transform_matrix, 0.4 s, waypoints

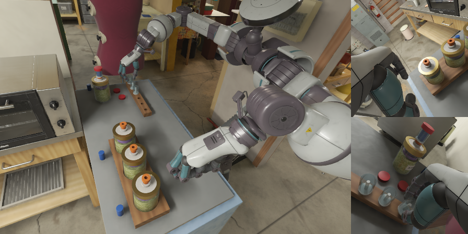R 717 -290 84, 1 -1 -100, 97 23 0, 24, tips 22 35 153, 34 79 154, 9 78 154. L 619 538 252, 0 0 -100, -100 -3 0, 23, tips 24 -28 133, 25 -88 135, 9 -54 92. Camera 783 772 673, -27 -71 -64, -96 27 11
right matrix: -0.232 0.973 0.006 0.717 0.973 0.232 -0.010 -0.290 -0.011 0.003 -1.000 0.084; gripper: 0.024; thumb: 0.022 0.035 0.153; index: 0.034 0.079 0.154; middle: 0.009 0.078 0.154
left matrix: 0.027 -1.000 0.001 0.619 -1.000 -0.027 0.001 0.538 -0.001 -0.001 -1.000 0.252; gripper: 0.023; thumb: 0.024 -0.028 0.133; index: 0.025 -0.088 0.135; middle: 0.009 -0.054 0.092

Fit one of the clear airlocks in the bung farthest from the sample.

right matrix: -0.236 0.972 0.003 0.717 0.972 0.236 -0.007 -0.273 -0.008 0.001 -1.000 0.151; gripper: 0.009; thumb: 0.024 0.059 0.145; index: 0.032 0.067 0.150; middle: 0.009 0.068 0.150
left matrix: 0.027 -1.000 0.001 0.618 -1.000 -0.027 0.001 0.538 -0.001 -0.001 -1.000 0.252; gripper: 0.024; thumb: 0.025 -0.028 0.133; middle: 0.009 -0.054 0.093
